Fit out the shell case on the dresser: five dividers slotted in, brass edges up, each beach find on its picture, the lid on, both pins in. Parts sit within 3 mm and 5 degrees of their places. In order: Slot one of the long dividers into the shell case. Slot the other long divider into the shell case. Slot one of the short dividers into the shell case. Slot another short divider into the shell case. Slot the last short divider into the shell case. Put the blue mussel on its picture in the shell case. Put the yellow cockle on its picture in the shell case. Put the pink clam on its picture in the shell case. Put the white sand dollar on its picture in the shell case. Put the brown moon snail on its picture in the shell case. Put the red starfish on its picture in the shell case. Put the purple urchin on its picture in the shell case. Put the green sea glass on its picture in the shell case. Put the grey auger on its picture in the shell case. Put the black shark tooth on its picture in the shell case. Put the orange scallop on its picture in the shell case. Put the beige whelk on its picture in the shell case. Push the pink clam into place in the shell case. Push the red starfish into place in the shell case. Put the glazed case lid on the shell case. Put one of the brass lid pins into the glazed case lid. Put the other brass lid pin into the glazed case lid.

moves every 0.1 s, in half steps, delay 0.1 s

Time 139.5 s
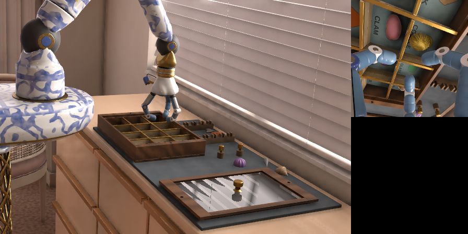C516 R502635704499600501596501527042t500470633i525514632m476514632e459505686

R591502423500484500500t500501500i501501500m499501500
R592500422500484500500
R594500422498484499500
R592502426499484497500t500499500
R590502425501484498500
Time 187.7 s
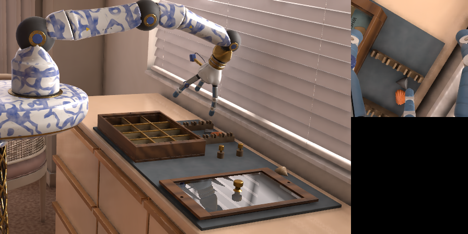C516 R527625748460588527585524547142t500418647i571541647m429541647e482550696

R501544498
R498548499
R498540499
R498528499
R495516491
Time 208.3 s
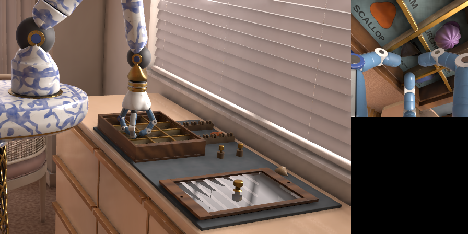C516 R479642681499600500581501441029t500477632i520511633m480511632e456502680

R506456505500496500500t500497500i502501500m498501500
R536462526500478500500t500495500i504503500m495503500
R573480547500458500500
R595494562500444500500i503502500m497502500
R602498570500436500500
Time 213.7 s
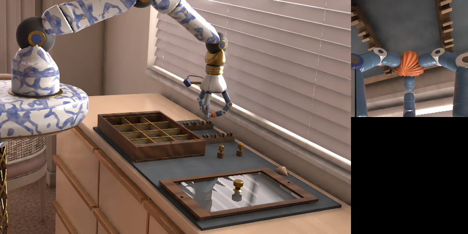C516 R538634723500600500533500594030t500476632i520511632m480511632e477532691

R387500454501434503500
R385500453499434502500
R386500456499436502500
R385500457499436502500
R386500456499434502500
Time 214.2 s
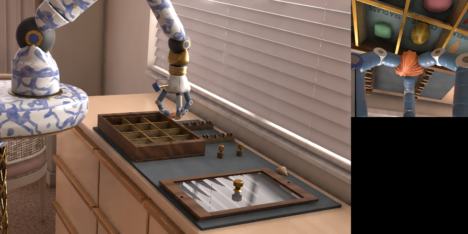C516 R507634711501600501473499596030t500476632i520511632m480511632e466511679

R386500456499434502500
R388500456501436503500
R394502457500440504500
R407502463498446504500
R434506476499462502500
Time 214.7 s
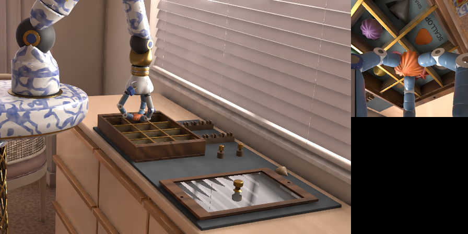C516 R477634699500600501424499565030t500476632i520511632m480511632e454499672

R462510487499478502500
R484508492
R495504497
hold
R502500501
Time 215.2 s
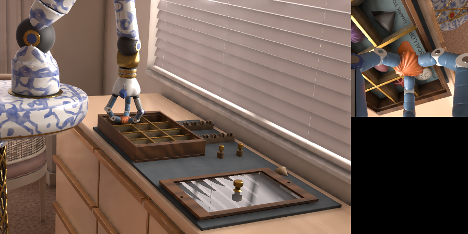C516 R469636696499600500415499553030t500476632i520511632m480511632e451497672

hold
hold
R500508500500498500500
R501518498498498499500
R501520498
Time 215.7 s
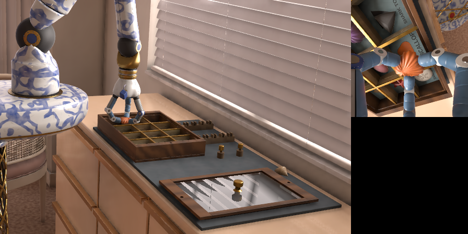C516 R470637696499600500415499552030t500476632i520511632m480511632e452498673

R500518500
R500510500
R500504500501500498500t500502499i495497497m504497497
Rt500501500i498499499m502499499
Rt500499500i501500500m499500500
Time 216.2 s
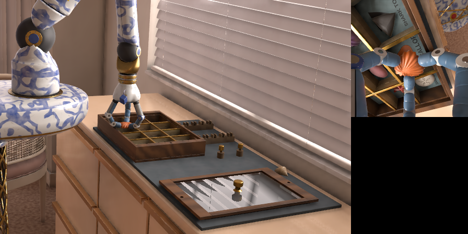C516 R470640696500600500415500552031t500476632i520511632m480511632e455500677

Rt500499500i501501500m499501500
Rt500498500i502501500m498501500
Rt500496500i504502500m497502500
Ri504503500m497502500
hold
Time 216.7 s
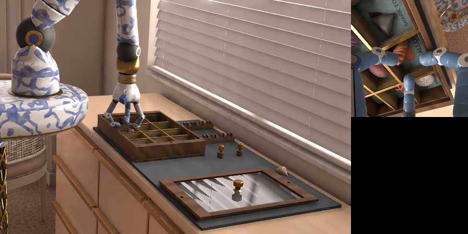C516 R470640696500600500415500552037t500473632i523512632m477513632e455500677

Rm498502501
hold
hold
hold
R500486500i500500501
R500472500
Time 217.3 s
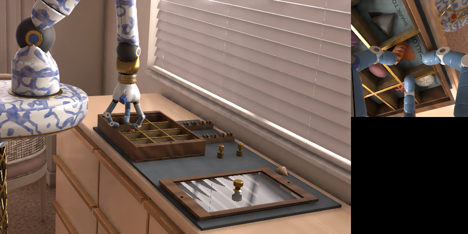C516 R470640696500600500415500552042t500471632i525514632m475515633e455500677

R500468500
R500472500t500500501
R502482501
hold
R500500500
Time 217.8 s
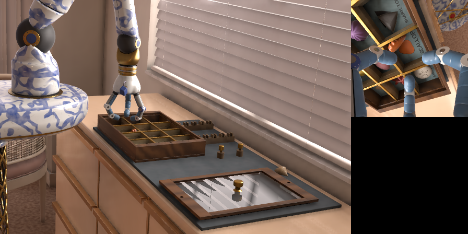C516 R470633696500600500415500552042t500471633i525514633m475515633e449496672

hold
hold
B500496500
B500490500
B500483500
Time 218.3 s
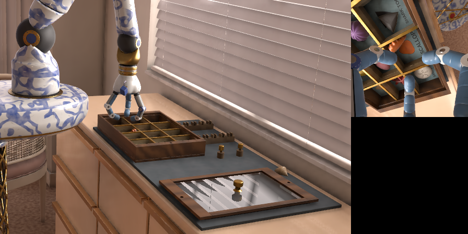C516 R470633695500600500415500552042t500471633i525514633m475515633e450496671

B500476500
B500469500
B500464500
B500458500
B500453500
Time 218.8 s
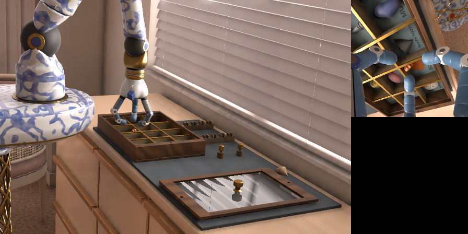C516 R477633680500600500415500552042t500471633i525514633m475515633e456496658

B500449500
B500446500
B500443501
B499442500
B499441500
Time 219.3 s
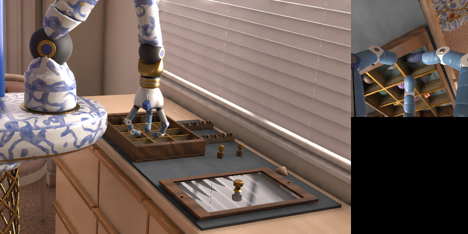C516 R490633654500600500415500552042t500471633i525514633m475515633e469496633

B500442500
B500443500
B500445500
B500448501
B500451501
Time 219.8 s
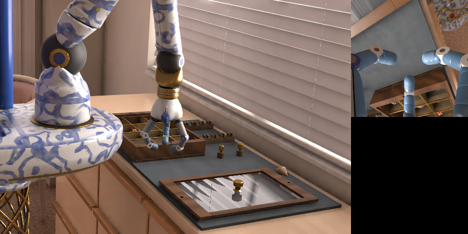C516 R504633626500600500415500552042t500471633i525514633m475515633e482496605

B500456500
B500462500
B500469500
B500474500
B500480500
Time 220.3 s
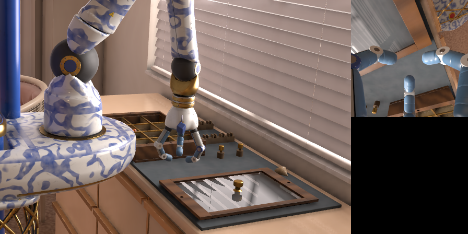C516 R513633608500600500415500552042t500471633i525514633m475515633e492496584

B500488500
hold
hold
hold
hold
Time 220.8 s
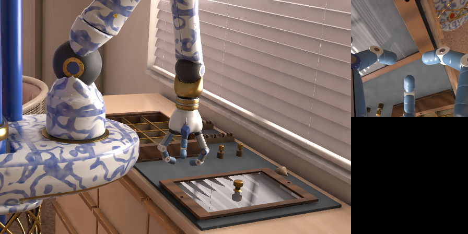C516 R515633604500600500415500552042t500471633i525514633m475515633e495496579

Rt500499500
Rt500494505i505503505m495503505
Rt500478513i519511513m481511513
Rt500462515i531518515m469518515
Rt500459509i536521509m464521509
Rt500468502
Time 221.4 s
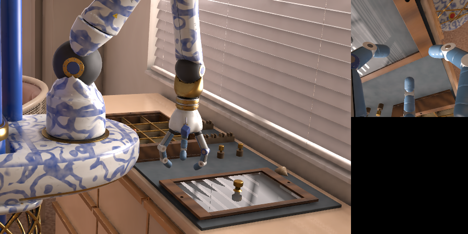C516 R515633604500600500415500552080t500451645i541524645m459524645e495496579

Rt500482498i518510498m482510498
hold
Rt500497499i505503499
hold
R504500502
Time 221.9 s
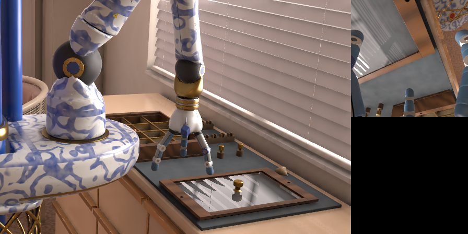C516 R515633604500600500415500552142t500419647i571541647m429541647e495496579

R518498504497500501500
R540496508496500500500
R568496514491502500500
R590494520487502500500
R602492523487502500500
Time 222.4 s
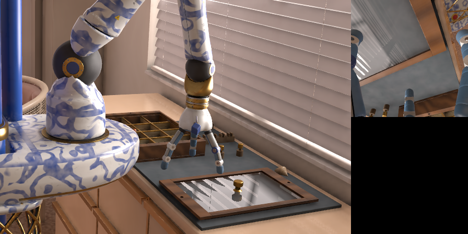C516 R524633605500600496415502553142t500418647i571541647m429541646e499499579

R606492523487500500500
R609492522485500500500
R608494524485502500500
R608494524486502498500
R609494522484500497500
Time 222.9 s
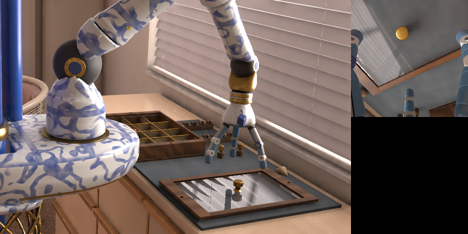C516 R553630612497598483416507553142t500418647i571541647m429541646e512511584

R609492522484500497500
R610492525486502498500
R605494525486502498500
R598494522486500498500
R576496518488500497500
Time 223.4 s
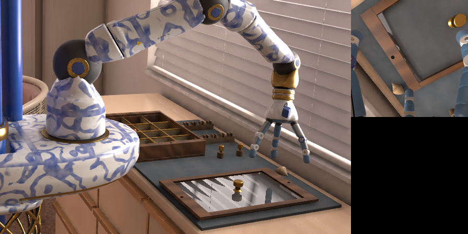C516 R582628618496595470417514553142t500418647i571541647m429541646e524533596

R550498512493500497500
R524498505
hold
R502500501
hold
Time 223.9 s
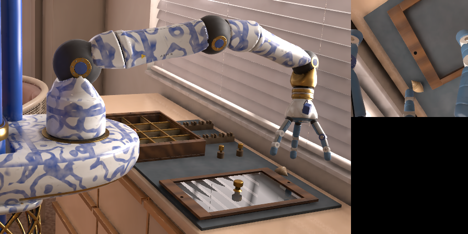C516 R594627620497594465417517553142t500418647i571541647m429541646e527549603

hold
R498514499
R498530499
R498546499
R498552499
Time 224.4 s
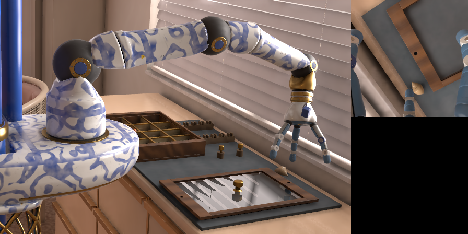C516 R594631620497593465417518553142t500418647i571541647m429541646e528550604

R500544500
R499530502
R492516507
R485506513
R482500516502500501500
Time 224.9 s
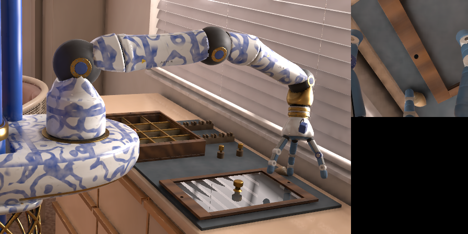C516 R593641621497593464417517553142t500418647i571541647m429541646e528556605

R481498518
R481498518
R481498518
R481498518
R480498519
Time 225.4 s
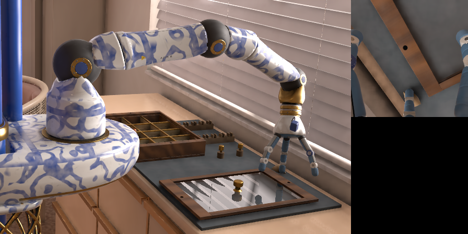C516 R588641626497594465417517553142t500418647i571541647m429541646e527551606

R481500518
R484500515
R491500509
R496496503
R501488498
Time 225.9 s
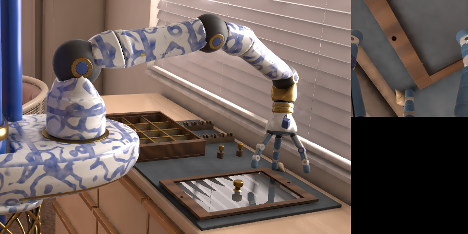C516 R583641630497594465417517553142t500418647i571541647m429541646e526549608

R504476497
R501460498
R500446500
R497448501
R499460502
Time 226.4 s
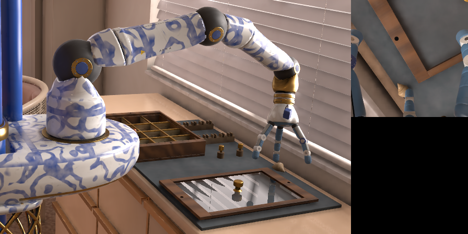C516 R584632630497594465417517553142t500418647i571541647m429541646e525544607

R500478500
hold
R500498500
hold
hold
R499500497507500499500
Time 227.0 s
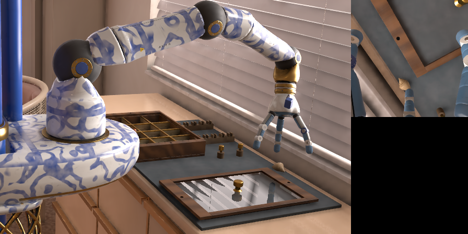C516 R584627630497594465417517553142t500418647i571541647m429541646e524541606

R499500497518500500500
R500498496525500498500
R500498496528500497500
R499498497528500497500
R499498497527502499500
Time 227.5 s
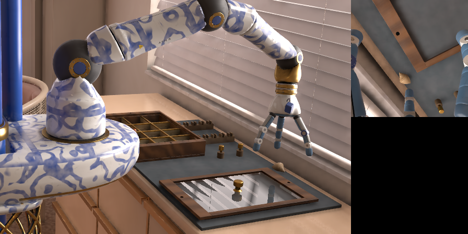C516 R583627630498598481417509555142t500418647i571541647m429541646e524534598

R499500497525502498500
R501498498521500499500
R501498498513500500500
hold
hold
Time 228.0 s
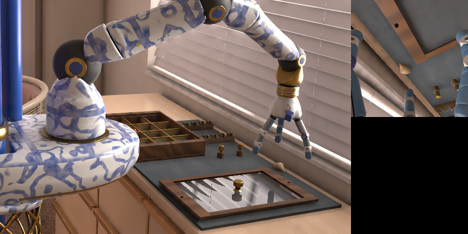C516 R584627630500600500417499556142t500418647i571541647m429541646e524529588

hold
B500503500
B500511499
B499519498
B499519498
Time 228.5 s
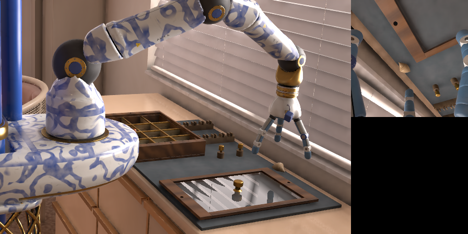C516 R583627631499600501417499556142t500418647i571541647m429541646e523529589

R498500499 B500511499
hold
hold
hold
hold
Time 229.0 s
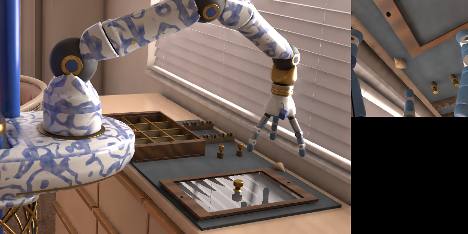C516 R580627635499600501418499557142t500418647i571541647m429541646e521529593

hold
R501500503500506500500t500502500i498499500m503499500
R502500505500514500500t500508500i493496500m507496500
R504502506500522500500t500512500i490494500m511494500
R504502506500526500500t500511500i490495500m510494500
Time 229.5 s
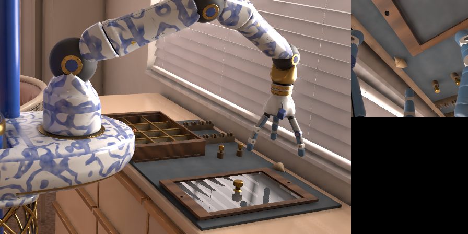C516 R581627636499600501421499561142t500421647i568539647m432539647e521529594

R504502511500530500500t500509500i491495500m510494500
R506502511500534500500t500506500i491495500m510494500
R507502512500536500500t500505500i491494500m510494500
R505502513500538500500t500505500i491494500m510494500
R506502511500538500500t500506500i491494500m510494500
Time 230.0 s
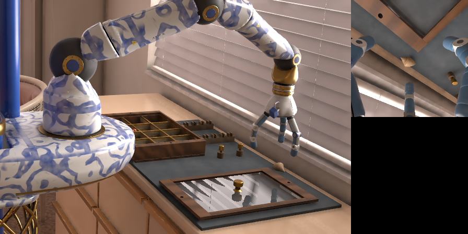C516 R582628639499600501442499581109t500435647i554531647m448530647e521531598

R506502511500538500500t500508500i490495500m510494500
R507502512500538500500t500508500i490495500m510494500
R506504511500536500500t500509500i490495500m510494500
R506504511500536500500t500509500i490494500m511494500
R506502511500538500500t500508500i490494500m511494500
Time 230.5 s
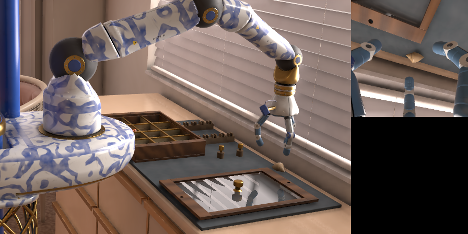C516 R584628642499600501475499597080t500446647i540523647m462522647e521533602

R507502512498538499500t500509500i489494500m511494500
R507502512500536500500t500512500i489493500m505497500
R506502511500536500500t500512500i495497500m505497500
R506502511500538500500t500513500i495497500
R506502511500538500500t500504499i497498499m502499499
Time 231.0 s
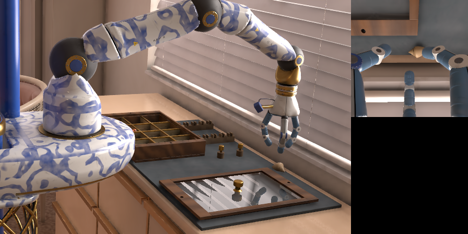C516 R585629645499600501510499599049t500462647i526515647m474515647e521536607

R507502514501538498500t500504499i492495498m507496498
R506504511500538500500t500503500i499499500m501500500
R506504511500536500500t500502500i499499500m501500500
R507502512500536500500t500506499i496498499m504498499
R506502511500536500500t500503500i502501500m499501500
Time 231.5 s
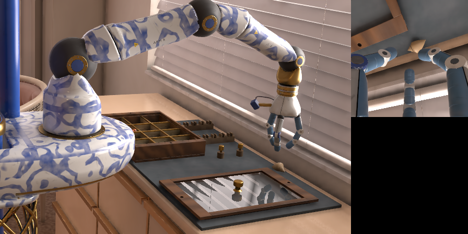C516 R587630649499600501545500589037t500470647i522512646m478513646e521540611

R506502511500536500500
R506502511499534497500m497502501
R504502511501530498500m498501501
R503502508500524500500
R504502506500518500500
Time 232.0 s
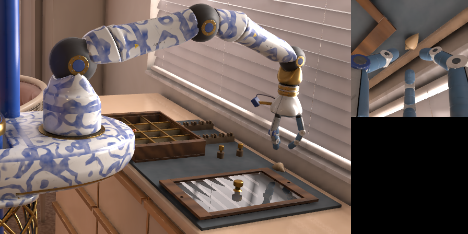C516 R589631652500600501571500570037t500473647i523513646m477513646e521544614

R503500504500514500500
R502500501
hold
hold
hold
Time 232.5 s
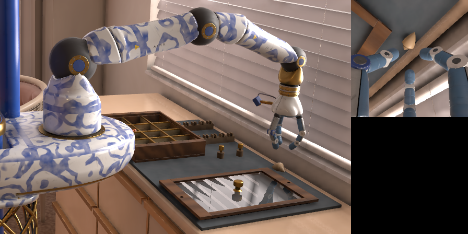C516 R589631653499600500578500562038t500473647i523513646m477514647e521546616

R498514499
R497532501
R497550501
R499558502
R499554502
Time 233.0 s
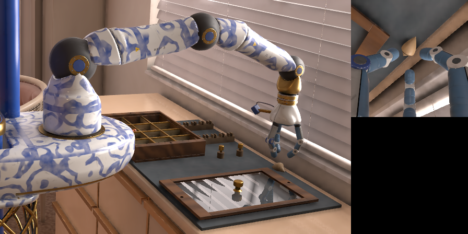C516 R589639653499600500578500562038t500473647i523513646m477514647e522549616

R500544500
R500532500
R498524499
hold
R500506500
